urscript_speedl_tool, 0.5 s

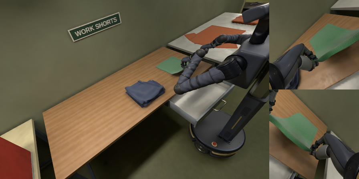R 566 724 1125, -6 100 7, -70 -9 71, 0, tips 16 35 125, 22 50 126, 9 51 126, -13 47 122, -28 49 109. L 373 735 995, -5 100 7, 53 9 -84, 1, tips 16 -34 125, 20 -51 126, 4 -49 125, -13 -47 122, -27 -49 109. Base. Camera 1013, -11 69 71, 99 16 0

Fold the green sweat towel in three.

speedl(in_tool([0.000, 0.001, -0.008, 0.00, 0.00, 0.00]), a=5) # right
rq_move(254) # right
set_thumb([0.000, 0.000, 0.000]) # right
set_index([0.000, 0.000, 0.000]) # right
set_middle([0.000, 0.000, 0.000]) # right
set_ring([0.000, 0.000, 0.000]) # right
set_little([0.000, 0.000, 0.000]) # right
speedl(in_tool([0.001, 0.000, -0.008, 0.00, 0.00, 0.00]), a=5) # left
rq_move(255) # left
set_thumb([0.000, 0.000, 0.000]) # left
set_index([0.000, 0.000, 0.000]) # left
set_middle([0.000, 0.000, 0.000]) # left
set_ring([0.000, 0.000, 0.000]) # left
set_little([0.000, 0.000, 0.000]) # left
set_base([0.000, 0.000, 0.000])
